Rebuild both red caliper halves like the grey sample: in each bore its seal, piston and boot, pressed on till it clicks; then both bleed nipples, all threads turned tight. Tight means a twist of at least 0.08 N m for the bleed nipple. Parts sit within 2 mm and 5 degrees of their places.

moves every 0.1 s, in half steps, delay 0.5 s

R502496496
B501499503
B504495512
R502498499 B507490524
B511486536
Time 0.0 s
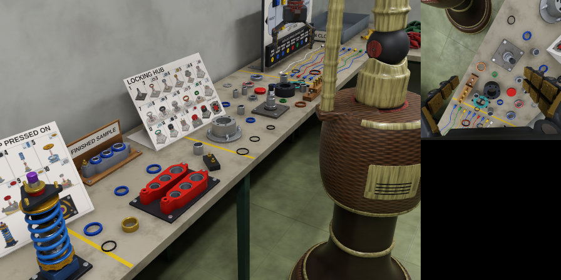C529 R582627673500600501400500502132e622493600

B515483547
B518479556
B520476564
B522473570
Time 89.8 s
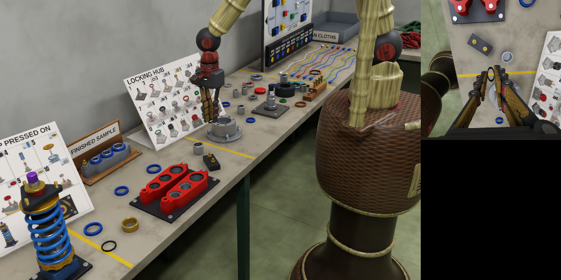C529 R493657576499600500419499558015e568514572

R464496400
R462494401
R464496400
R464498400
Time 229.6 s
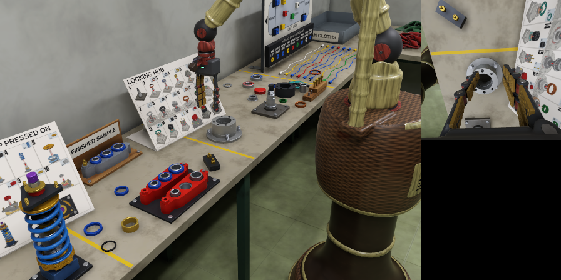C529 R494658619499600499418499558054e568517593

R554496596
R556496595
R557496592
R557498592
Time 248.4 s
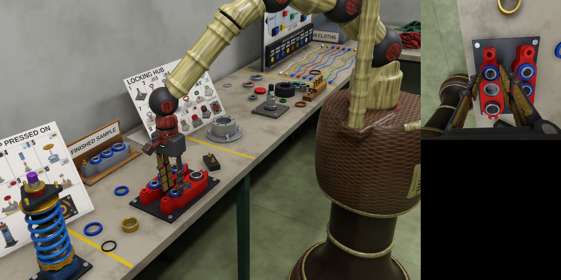C529 R465675505499600500419500558048e545542535

hold
R536484478
R562474459
R550476467
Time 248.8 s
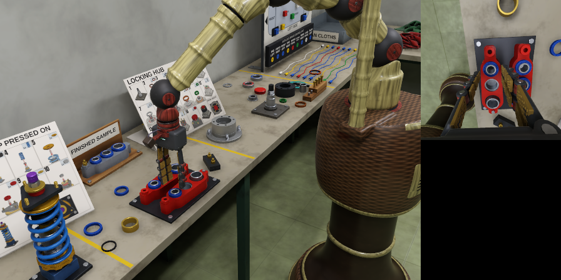C529 R465673506499600500419499558048e546541536

hold
R501500502
hold
hold
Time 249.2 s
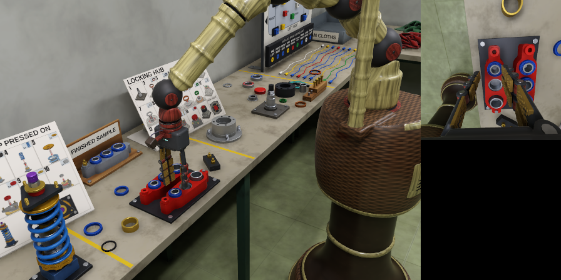C529 R471671502499600500419499558048e550536534

hold
R505494497
hold
R503496498
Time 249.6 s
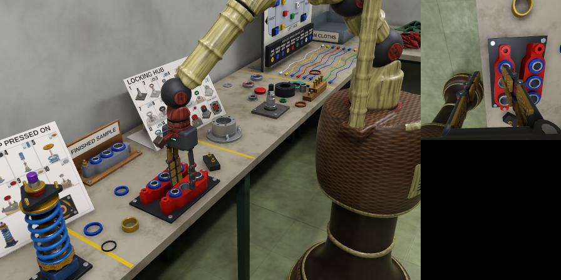C529 R473671500499600500419500558048e551536533

hold
hold
R503496501
B500502500
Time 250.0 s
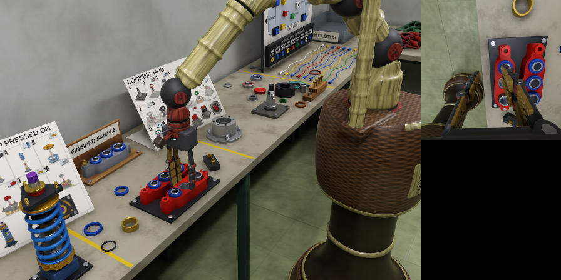C529 R474670500499600500419499558048e551535533

B498506500
B497513500
B495520500
B494526500
B492531500
B491535500
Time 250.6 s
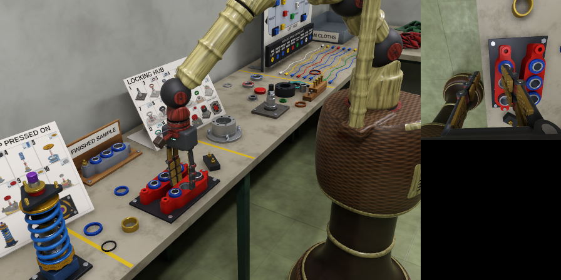C529 R473670500499600500419499558048e550535532

B491537500
B490538500
B490539500
B491538500
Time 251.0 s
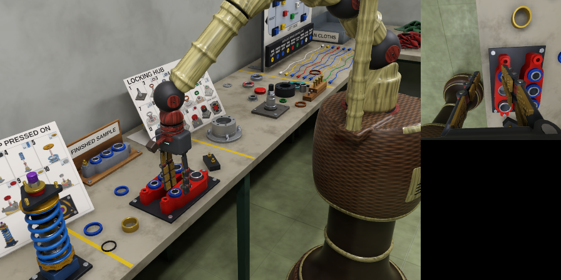C529 R467670491499600500419499558048e543536523

B491535500
B492532500
B493527499
B495521500
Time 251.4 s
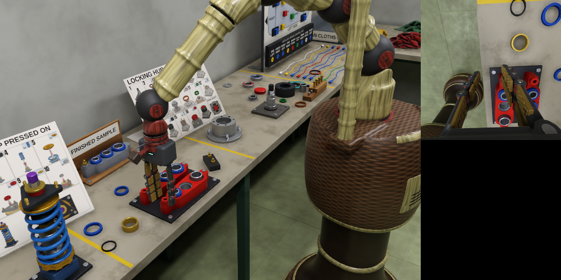C529 R458670478499600500419500558048e534535509

B496515500
B498508500
hold
hold
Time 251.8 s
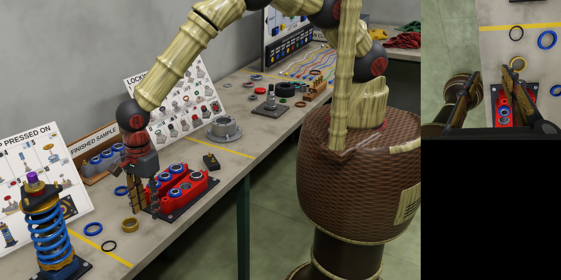C529 R449670466499600500419499558048e525535498

hold
hold
hold
R490498499500492500507
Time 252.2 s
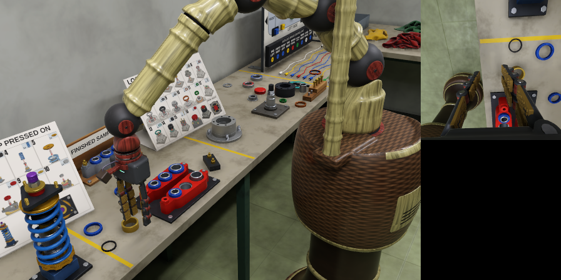C529 R445670461499600500419499558048e523535494

R479496501500482500500
R469500503500474500500
R463502501500470500500
R461506501501468502500
